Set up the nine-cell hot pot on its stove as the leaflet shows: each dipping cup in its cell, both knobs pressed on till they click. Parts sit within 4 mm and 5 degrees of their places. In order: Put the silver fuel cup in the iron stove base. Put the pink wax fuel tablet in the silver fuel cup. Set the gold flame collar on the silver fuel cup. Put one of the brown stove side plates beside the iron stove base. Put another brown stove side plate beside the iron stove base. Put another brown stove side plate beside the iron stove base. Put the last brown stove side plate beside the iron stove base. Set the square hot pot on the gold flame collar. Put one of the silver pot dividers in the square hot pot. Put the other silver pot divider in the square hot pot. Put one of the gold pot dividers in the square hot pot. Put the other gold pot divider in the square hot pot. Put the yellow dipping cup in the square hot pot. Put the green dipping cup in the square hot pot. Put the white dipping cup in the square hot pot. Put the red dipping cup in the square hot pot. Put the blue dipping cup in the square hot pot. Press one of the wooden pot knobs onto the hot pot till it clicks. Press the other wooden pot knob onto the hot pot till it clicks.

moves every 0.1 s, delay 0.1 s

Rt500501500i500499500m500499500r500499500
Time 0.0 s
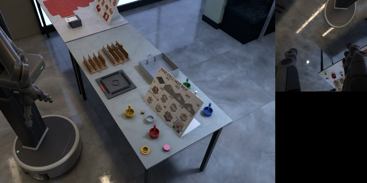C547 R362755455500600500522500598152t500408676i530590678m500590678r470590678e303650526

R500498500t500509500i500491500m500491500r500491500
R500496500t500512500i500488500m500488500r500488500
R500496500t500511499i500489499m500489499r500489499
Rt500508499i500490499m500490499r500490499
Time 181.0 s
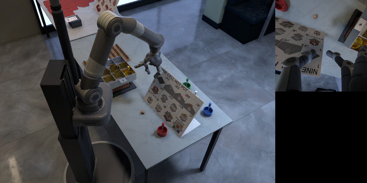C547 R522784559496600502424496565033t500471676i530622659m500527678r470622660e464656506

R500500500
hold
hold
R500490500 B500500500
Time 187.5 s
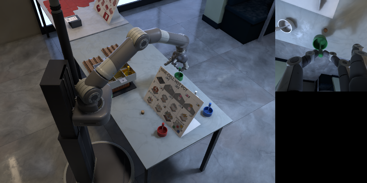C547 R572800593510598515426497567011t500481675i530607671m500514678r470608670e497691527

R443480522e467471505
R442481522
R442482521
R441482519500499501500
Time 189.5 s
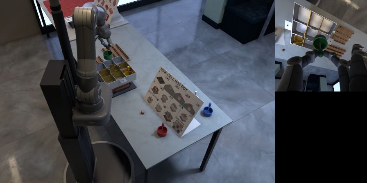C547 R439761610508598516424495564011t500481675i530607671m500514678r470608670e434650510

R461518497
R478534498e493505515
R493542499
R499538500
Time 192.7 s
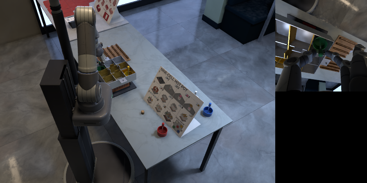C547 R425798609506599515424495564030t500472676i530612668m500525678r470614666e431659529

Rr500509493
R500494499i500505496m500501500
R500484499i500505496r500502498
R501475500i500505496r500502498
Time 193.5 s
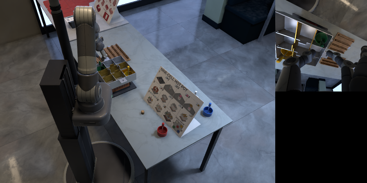C547 R430785609506599516424495564034t500471676i530624658m500528678r470622660e432655522

R559501506498501501500e518504505
R563504506r500504496
R565506505499500501500
R564506505499500501500r500503497
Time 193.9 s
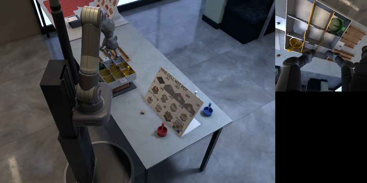C547 R455786611505599513424495565034t500471676i530624657m500528678r470622659e441657524

R564506506
R564506505499501500500
R564506502r500503497
R564506499499501500500e527515509
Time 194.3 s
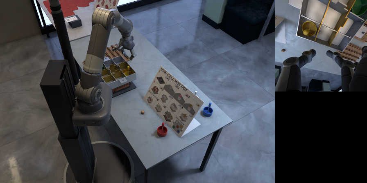C547 R484789613503599511424495565034t500471676i530624657m500528678r470621660e454662528

R563506496499500501500e528516508
R563507493499500501500r500503497
R563507488499501500500
R562507484499501500500
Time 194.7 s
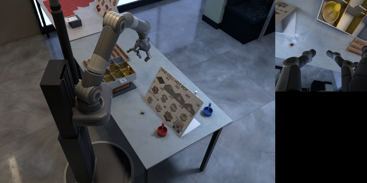C547 R512792611501600509425495566034t500471676i530624657m500528678r470620661e467669531

R560506480499500500500r500503497
R559507477499500500500
R558507473499501500500r500503497
R556506469499501500500r500503497
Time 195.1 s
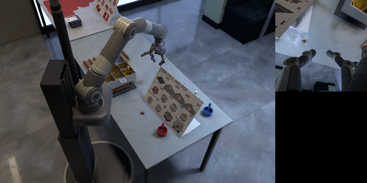C547 R538795602501600507425496566034t500471676i530624657m500528678r470618662e481677530

R554506466499500500500r500503497
R552506463499500501500r500503497e524517490
R550507461r500504496
R549506459499501500500
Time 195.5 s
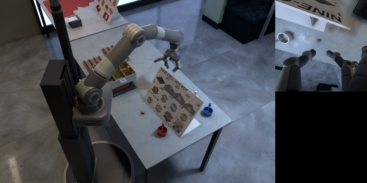C547 R562798586499600506425495566034t500471676i530624657m500528678r470616665e493685525

R548506458r500506495
R548507458499501500500
R548508458498500501500
R547509459r500505496
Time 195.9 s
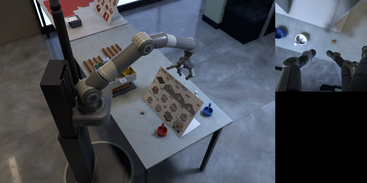C547 R583801568498600504426496567034t500471676i530624657m500528678r470618663e504693519

R546510460499500500500r500505496
R537513467499501500500r500505496
R524519479r500504496
R512522490
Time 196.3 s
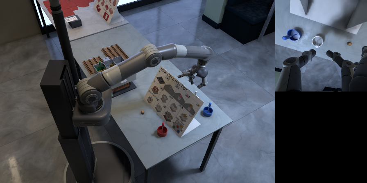C547 R601806552497600503427496568034t500471676i530624657m500528678r470622659e514709513

R505522497
R501517500
R499509501
hold
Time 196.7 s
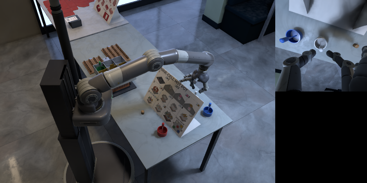C547 R603815550497600502427496568034t500471676i530624657m500528678r470624657e517717512

hold
hold
R499508500
R499515500
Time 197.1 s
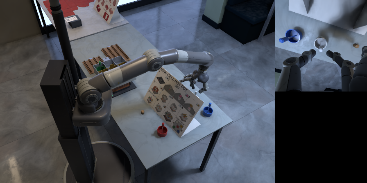C547 R603815550497600503427496568034t500471676i530624657m500528678r470624657e517717512

R499518500
R500517500
R500510500
hold
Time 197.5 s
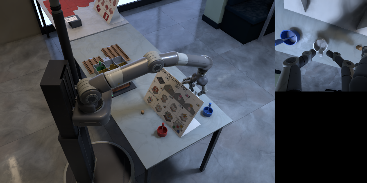C547 R602822550497600502427496568034t500471676i530624657m500528678r470624657e518720513

hold
hold
Rt500503500m500496500
Rt500504500m500495500
Rt500504500m500495500
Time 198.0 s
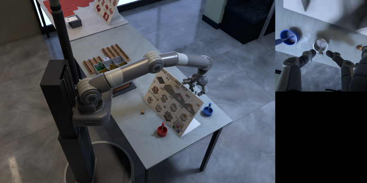C547 R602822551497600503427496568031t500472675i530624657m500526678r470624657e518721513

Rt500504500m500495500
Rt500504500m500495500
Rt500504500m500495500
Rt500504500m500495500
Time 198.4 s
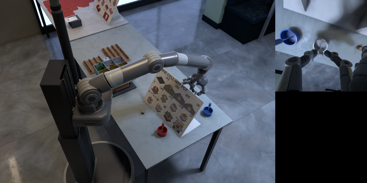C547 R602822551497600503427496568020t500476675i530624657m500520678r470624657e518720513

Rt500504500m500495500
Rt500504500m500495500
Rt500499501m500499500
Rt500502499i500498502m500494497r500499501
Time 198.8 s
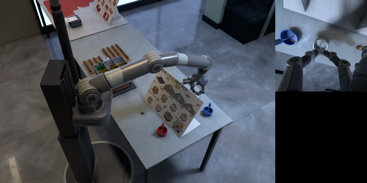C547 R602822551497600503427496568013t500480676i530624657m500516679r470624657e518720513

Rt500506497i500495505m500489495r500494505
Rt500509496i500493506m500486494r500493506
Ri500492506r500492506
Rt500509497i500492506r500492506
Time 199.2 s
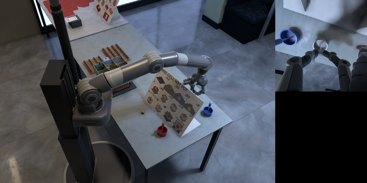C547 R602823551497600503427496568011t500480675i530619662m500514677r470619662e518721513

Ri500492506r500492506
Ri500492505r500492505
R499498500t500508497i500492505r500492505
R499489500i500492505r500492505
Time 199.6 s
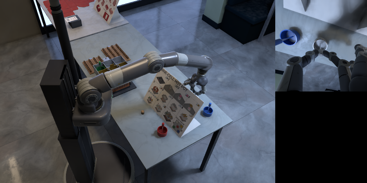C547 R602822551497600503427496568011t500481675i530609669m500514677r470609669e518721513

R499478500i500492505r500492505
R497469502i500492504r500492504
R492466507r500493504
R479468519i500496502r500494503
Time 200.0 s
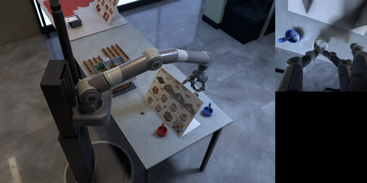C547 R601812551498600503427496568011t500481675i530599674m500514677r470599674e517715512

R466471531i500496502
R458475538
R455479541500499501500
R454483542e474474519
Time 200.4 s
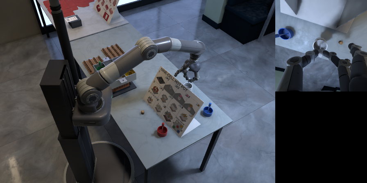C547 R586801565498600503426496568011t500481675i530595676m500514677r470595676e508700516

R454483542
R453483542
R452484540
R451485538
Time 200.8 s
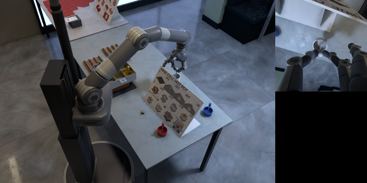C547 R566793584497600503426496567011t500481675i530595677m500514677r470595676e497689524

R450484537500499501500
R448484535
R447484532
R445484530
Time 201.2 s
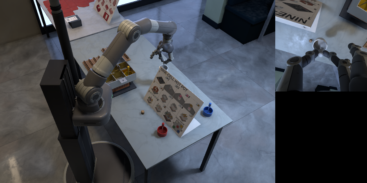C547 R543787600497600503425496566011t500481675i530595677m500514677r470595676e486681529

R444484528
R443484526500499501500e471485507
R442484523e470485505
R441484521
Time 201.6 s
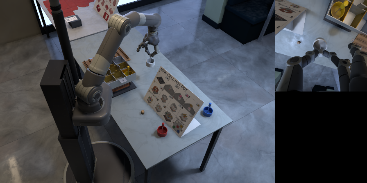C547 R519780612497600503425496566011t500481675i530595677m500514677r470595676e473674532

R440484518
R440484517500499501500
R439485516
R439487516
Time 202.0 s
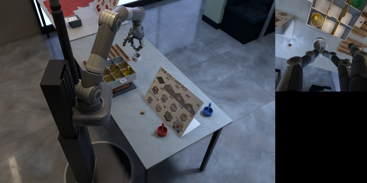C547 R492773620496600503424495565011t500481675i530595677m500514677r470595676e461668533

R440489516
R443494515
R450501513500499501500
R467513508
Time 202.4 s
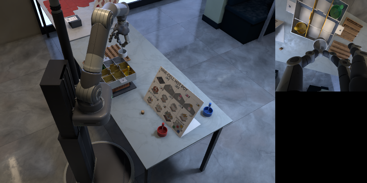C547 R466770627496600503424495565011t500481675i530595677m500514677r470595676e452665534

R485524504
R496527501e498507509
R499524500
R500514499
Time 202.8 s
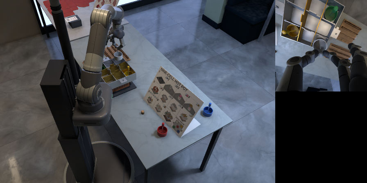C547 R460779629496600502424495565011t500481675i530595677m500514677r470595676e449668538

hold
hold
hold
R500501500
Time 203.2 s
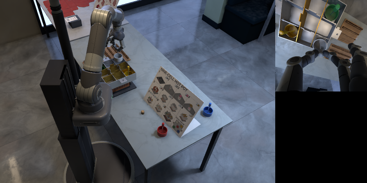C547 R460782629495600503424495565011t500481675i530595677m500514677r470595676e449669539

R502503500
R502508499500500501500
R501513499
R500518500
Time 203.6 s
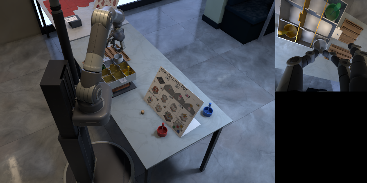C547 R460784629495600503424494565011t500481675i530595677m500514677r470595676e450669540

R500520500
R500520500
R500519499
R500517500
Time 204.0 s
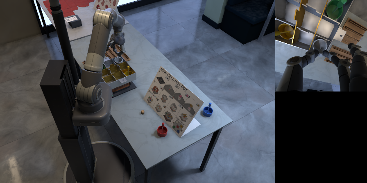C547 R460793629495600503424494565011t500481675i530595677m500514677r470595676e451672543

R500513500
R500507499
hold
hold
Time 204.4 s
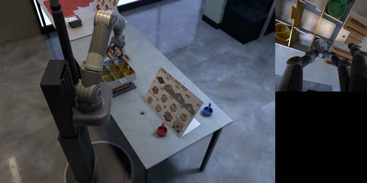C547 R460798629495600503424494565011t500481675i530595677m500514677r470595676e452674545

hold
R500500500t500506498m500490497
Rt500502499m500497499
Rt500499500m500501500
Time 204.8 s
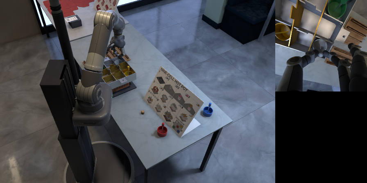C547 R460798629495600503424494565011t500481675i530595677m500515678r470595676e452674545

Rt500498500m500502500
Rt500497500m500503499
Rt500496500m500504499
Rt500491500i500515492m500510500r500514492
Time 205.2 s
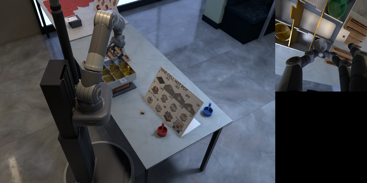C547 R460798629495600503424494565016t500478675i530595677m500518678r470595676e452674545

Rt500493501i500522487r500517491
Ri500522486r500517490
Ri500515489r500516489
R500498500t500499500i500510492r500512491
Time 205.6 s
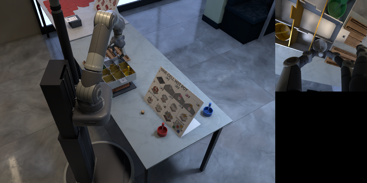C547 R460798629495600503424494565032t500471676i530616664m500527678r470612667e452674545

R500490500r500509492
R500479500
R500470499i500502498r500503497
R500465498
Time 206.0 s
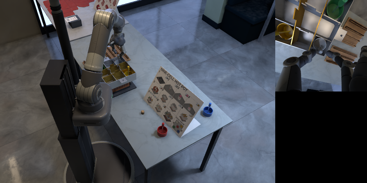C547 R460792629495600503424494565033t500471676i530624658m500527678r470620661e452673543

R503468493
R508476485
R516487470r500505496
R523495456
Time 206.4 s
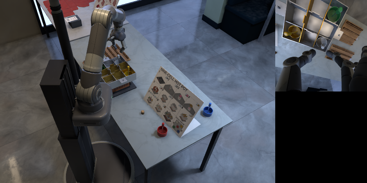C547 R463780624495600503424494564033t500471676i530625657m500527678r470621660e451667536

R527501447499501499500r500503497
R528505445e499482469
R528509446e499485472
R528510446e501488473
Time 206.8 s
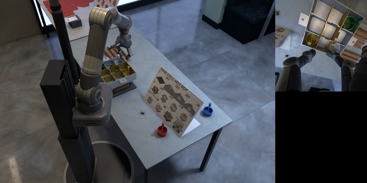C547 R474781601496600503424495565034t500470676i530625657m500527678r470625657e452658522

R529510445e501490474
R528510445499501500500
R528510446
R529510446
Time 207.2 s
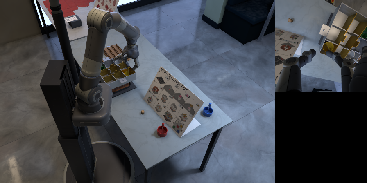C547 R487785577496600503425495566034t500470676i530625657m500527678r470625657e452653510

R528510445
R528510445500501499500
R528510446
R528510446
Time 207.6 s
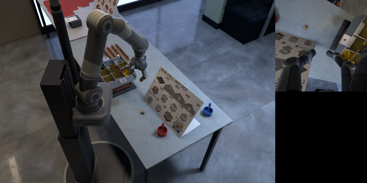C547 R499790553496600504425495566034t500470676i530625657m500527678r470625657e453651501

R529510446
R528510446499501499500
R528510446
R528510446
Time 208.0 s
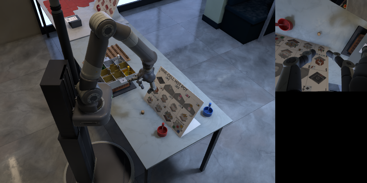C547 R512794529496600503426495567034t500470676i530625657m500527678r470625657e457651495

R528510445
R528510445e518505492
R528511446499501499500
R528512447
